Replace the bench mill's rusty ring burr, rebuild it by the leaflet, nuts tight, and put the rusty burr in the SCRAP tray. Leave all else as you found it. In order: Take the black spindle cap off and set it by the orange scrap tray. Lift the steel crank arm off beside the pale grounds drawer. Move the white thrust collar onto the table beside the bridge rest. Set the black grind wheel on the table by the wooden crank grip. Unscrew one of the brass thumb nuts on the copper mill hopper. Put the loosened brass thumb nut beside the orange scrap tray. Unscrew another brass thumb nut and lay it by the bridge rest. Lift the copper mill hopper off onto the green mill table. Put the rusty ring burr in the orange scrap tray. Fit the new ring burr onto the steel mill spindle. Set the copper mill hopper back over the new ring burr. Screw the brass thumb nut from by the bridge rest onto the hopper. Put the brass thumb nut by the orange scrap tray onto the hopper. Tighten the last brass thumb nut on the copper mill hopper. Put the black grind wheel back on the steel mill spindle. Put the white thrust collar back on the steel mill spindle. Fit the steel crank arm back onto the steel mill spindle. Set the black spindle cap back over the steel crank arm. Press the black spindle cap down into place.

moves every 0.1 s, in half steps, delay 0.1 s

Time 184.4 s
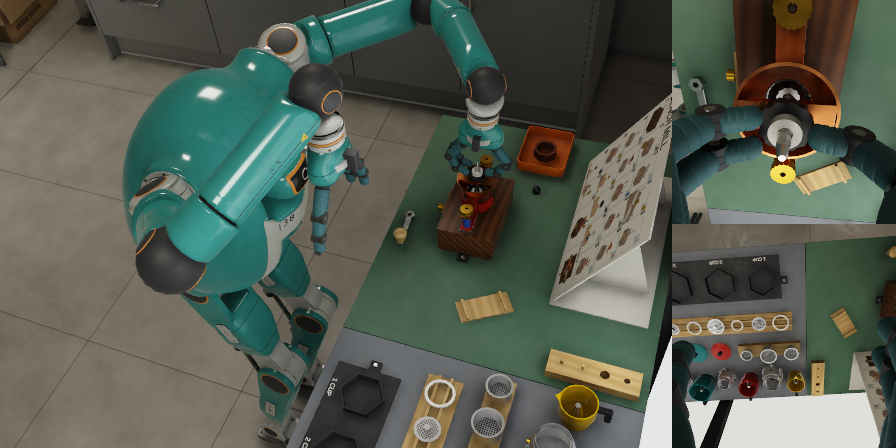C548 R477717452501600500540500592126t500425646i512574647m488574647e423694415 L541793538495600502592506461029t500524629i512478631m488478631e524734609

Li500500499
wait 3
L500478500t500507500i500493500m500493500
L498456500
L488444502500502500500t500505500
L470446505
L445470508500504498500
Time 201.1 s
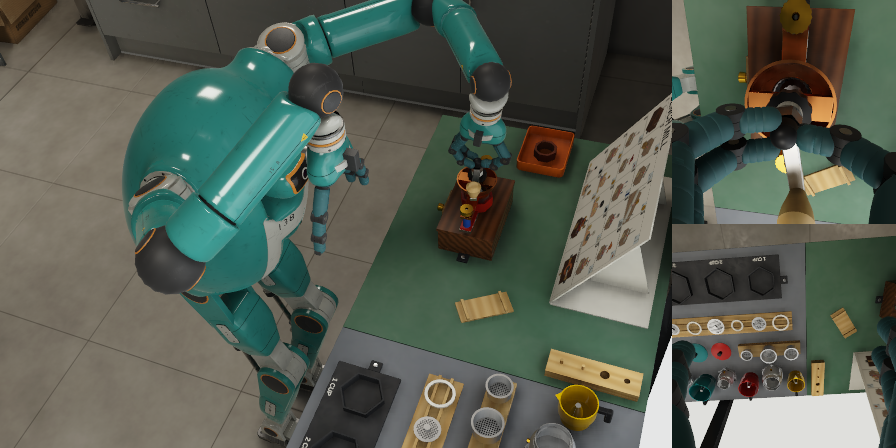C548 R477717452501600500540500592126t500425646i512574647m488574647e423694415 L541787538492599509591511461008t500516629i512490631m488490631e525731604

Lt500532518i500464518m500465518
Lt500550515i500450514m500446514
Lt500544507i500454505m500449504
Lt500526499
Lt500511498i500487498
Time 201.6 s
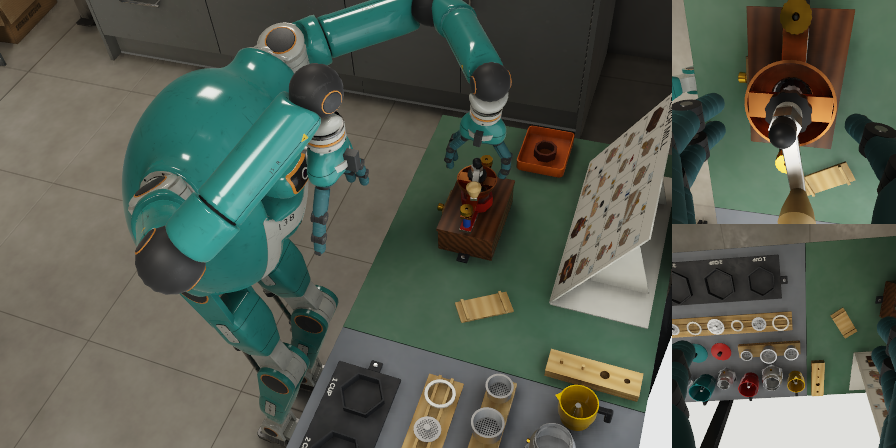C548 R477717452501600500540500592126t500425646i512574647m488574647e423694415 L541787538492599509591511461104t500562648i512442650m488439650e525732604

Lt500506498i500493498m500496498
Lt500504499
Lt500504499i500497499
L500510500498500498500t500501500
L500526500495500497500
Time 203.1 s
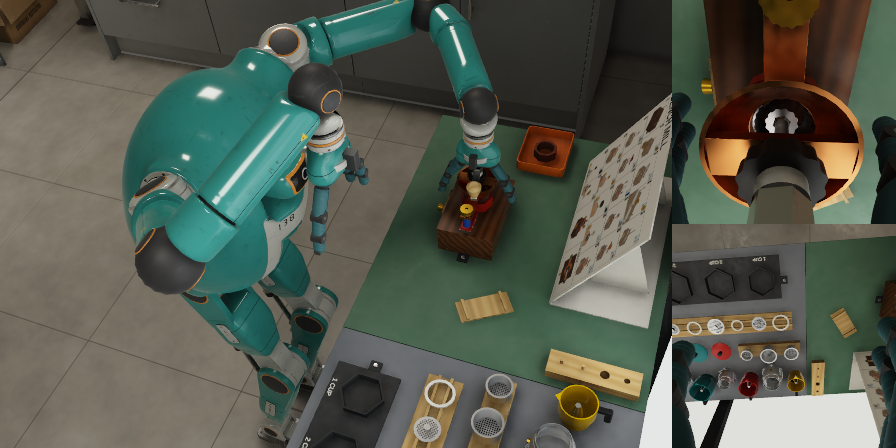C548 R477716452501600500540500592126t500425646i512574647m488574647e423694415 L542806538500600500592500461126t500575646i512426647m488426646e524739610

L498526502
L498524502
hold
hold
hold
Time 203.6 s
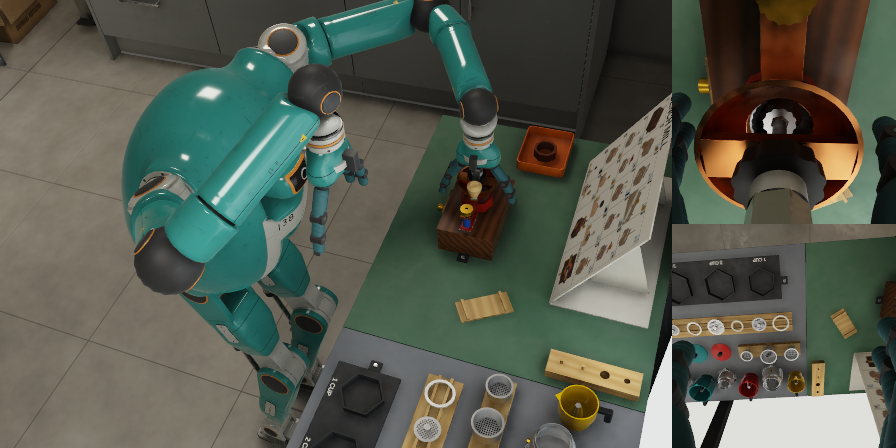C548 R476717452501600500540500592126t500425646i512574647m488574647e423694415 L542806537501600499592499461126t500575646i512426647m488426646e524740610

L499504504
L499482504
L500448502
L500416500
L498402500
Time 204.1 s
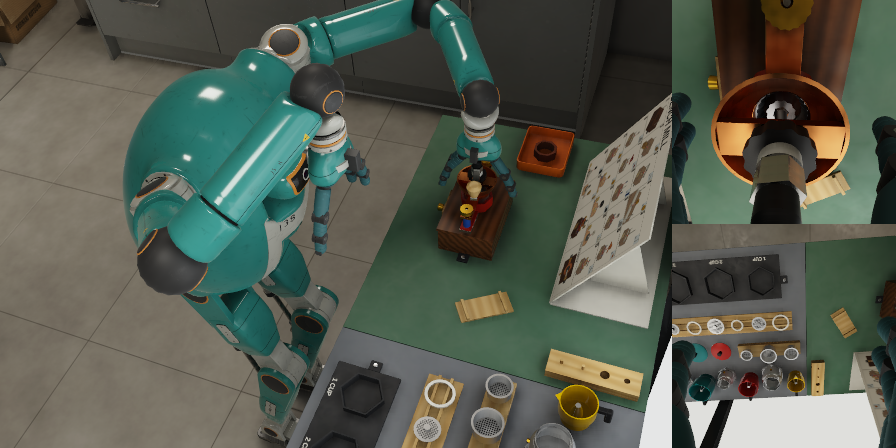C548 R477717452501600500540500592126t500425646i512574647m488574647e423694415 L542798538500600500592500461126t500575646i512426647m488426646e524737610

L498402500
L500404500
L497408505
L482422524
L466440545e477464541
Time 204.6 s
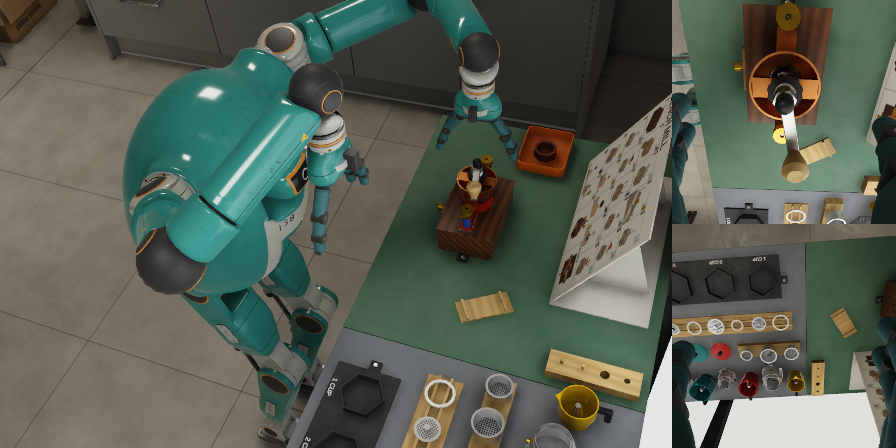C548 R477717452501600500540500592126t500425646i512574647m488574647e423694415 L541772539500600500592500461126t500575646i512426647m488426646e522726610

L456456557
L456470559
L464480549
L476488533500502502500
L488494514
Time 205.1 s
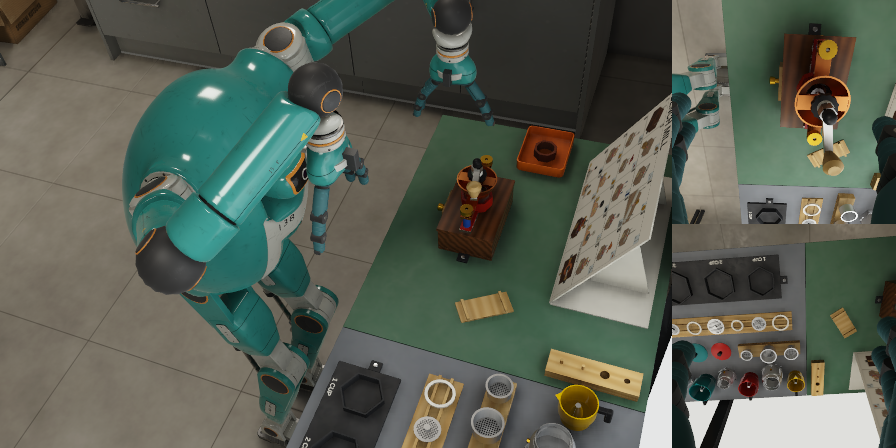C548 R477716452501600500540500592126t500425646i512574647m488574647e423694415 L530762553501600500592499461126t500575646i512426647m488426646e515719624

hold
L500500500
hold
hold
hold
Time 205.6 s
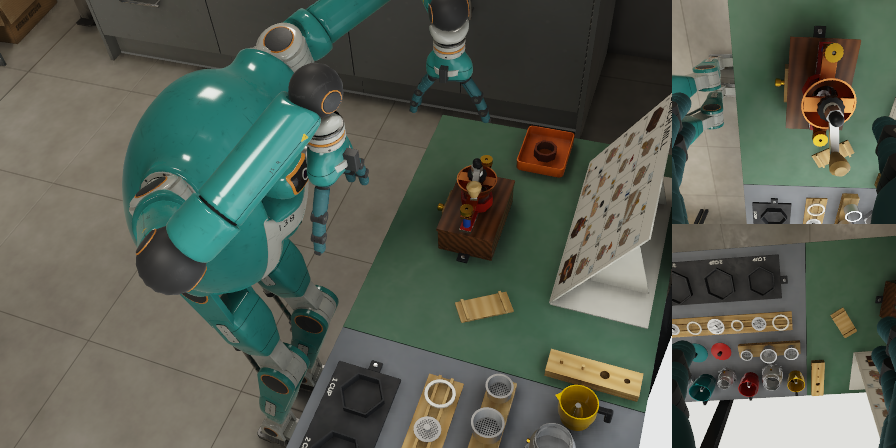C548 R477717452501600500540500592126t500425646i512574647m488574647e423694415 L529762554500600500592500460126t500575646i512426647m488426646e514719626

hold
hold
hold
hold
hold
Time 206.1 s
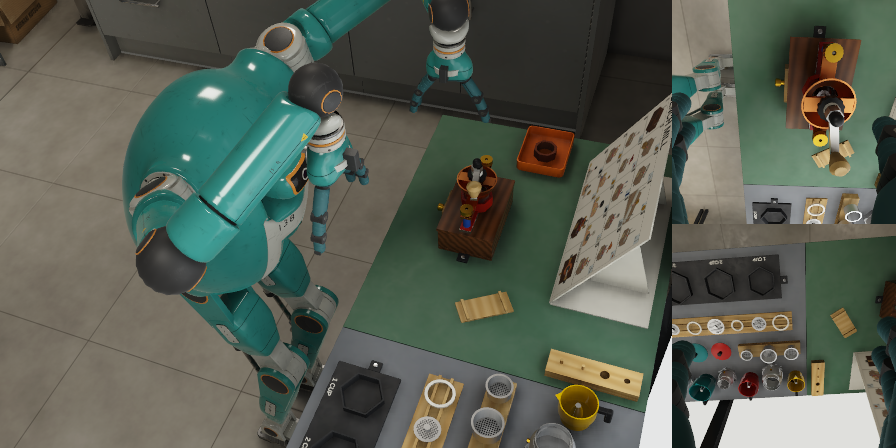C548 R477717452501600500540500592126t500425646i512574647m488574647e423694415 L529762554500600500592500460126t500575646i512426647m488426646e514719626

done
